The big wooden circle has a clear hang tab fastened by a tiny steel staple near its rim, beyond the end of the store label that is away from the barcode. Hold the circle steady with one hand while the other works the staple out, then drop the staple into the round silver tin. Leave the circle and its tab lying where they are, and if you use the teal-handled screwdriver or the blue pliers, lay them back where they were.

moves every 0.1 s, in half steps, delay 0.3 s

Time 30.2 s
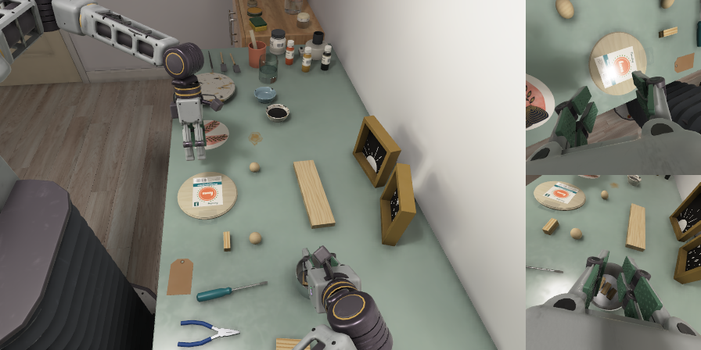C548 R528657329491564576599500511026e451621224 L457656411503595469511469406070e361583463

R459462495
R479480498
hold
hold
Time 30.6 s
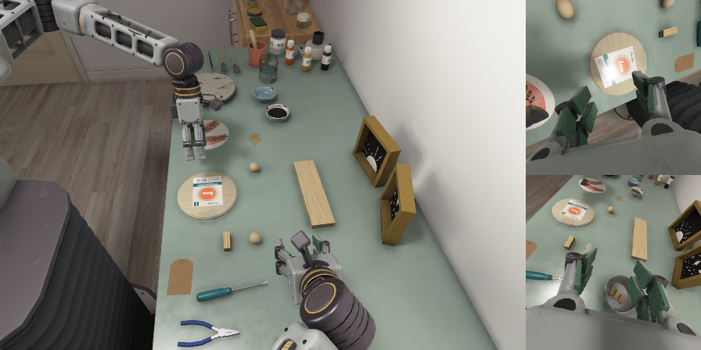C548 R517645328492565576599499511070e449619215 L457656411503595469511469406070e361583463

hold
R497496497
hold
hold
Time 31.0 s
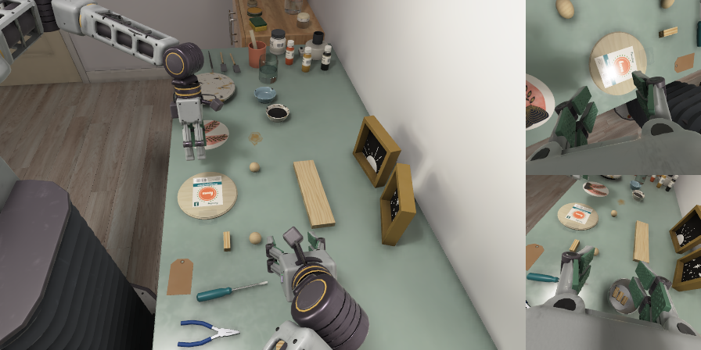C548 R516644328491565576599500512070e449619214 L457656411503595469511469406070e361583463

hold
hold
hold
hold
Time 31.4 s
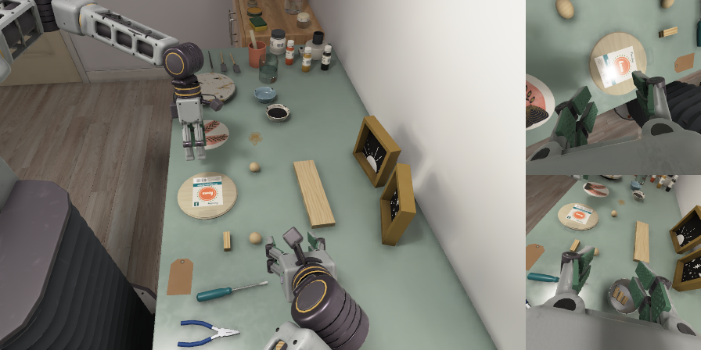C548 R516644328491565576599500512070e449619214 L457656411503595469511469406070e361583463

hold
hold
hold
hold
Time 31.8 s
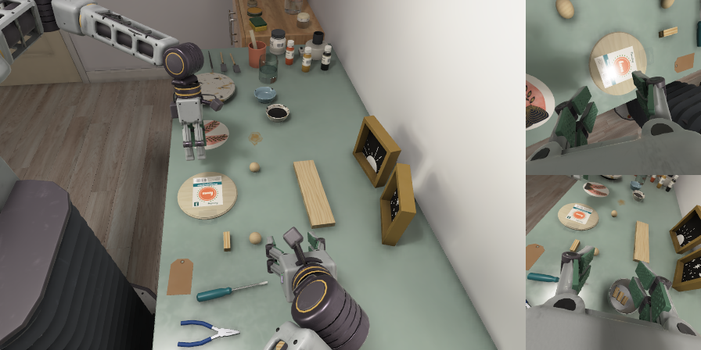C548 R516644328491565576599500512070e449619214 L457656411503595469511469406070e361583463

done
